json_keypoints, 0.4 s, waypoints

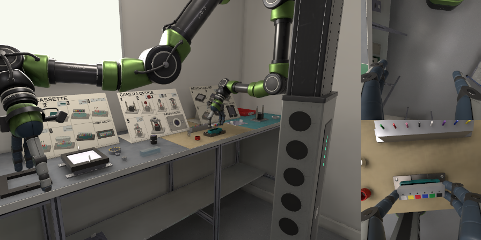R 425 -255 65, 11 -5 -99, -13 -99 4, 85, tips 0 -51 146, 12 51 147, -12 51 147. L 252 741 165, 0 0 -100, -100 0 0, 126, tips 0 75 145, 12 -74 147, -12 -74 147. Base. Camera -284 863 379, 65 -73 -21, -75 -66 -1
{"right": {"points": [411.4, -249.0, 184.0, 431.8, -203.5, 62.9, 418.0, -307.4, 66.9], "thumb": [0.0, -50.6, 145.7], "index": [11.5, 51.3, 146.7], "middle": [-11.5, 51.3, 146.8]}, "left": {"points": [252.6, 741.1, 285.3, 179.4, 740.8, 165.4, 325.5, 740.8, 165.2], "thumb": [0.0, 75.2, 145.4], "index": [11.5, -74.1, 146.5], "middle": [-11.5, -74.1, 146.5]}, "base": [0.0, 0.0, 0.000]}

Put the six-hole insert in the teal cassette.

{"right": {"points": [410.4, -249.0, 173.6, 431.0, -211.2, 52.9, 417.5, -300.0, 56.3], "thumb": [0.0, -37.1, 145.7], "index": [11.5, 38.7, 146.7], "middle": [-11.5, 39.8, 146.9]}, "left": {"points": [253.6, 741.0, 285.3, 180.3, 740.6, 165.4, 326.4, 740.7, 165.2]}, "base": [0.0, -0.2, 0.000]}
